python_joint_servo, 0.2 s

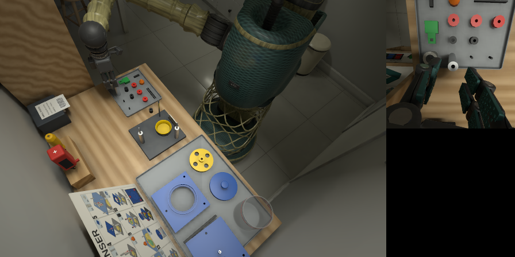R joints 120 74 78 118 105 101 -105, 589 -415 115, 0 0 -100, 51 86 0, 44. Torso joints 472. Camera 916 192 879, -42 -22 -88, -60 80 9
arm.servo_j([2.090, 1.300, 1.353, 2.053, 1.826, 1.760, -1.840])
arm.gripper.move(0.044)
torso.move(0.472)

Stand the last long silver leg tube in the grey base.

arm.servo_j([2.085, 1.303, 1.348, 2.056, 1.820, 1.752, -1.842])
arm.gripper.move(0.030)
